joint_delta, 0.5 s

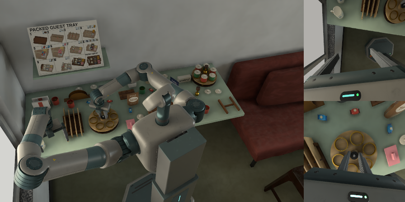R joints 90 -5 -102 87 -97 85 -42, 554 128 68, 13 -12 -98, -71 -71 -1, 33. L joints 19 121 -16 129 117 -76 26, 344 494 290, 0 0 -100, 0 -100 0, 128. Torso joints 668. Base. Camera -576 509 1558, 54 -38 -75, -54 -84 4

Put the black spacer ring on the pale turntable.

R496495499485503499490490 L498499501498500500499500 B500500500
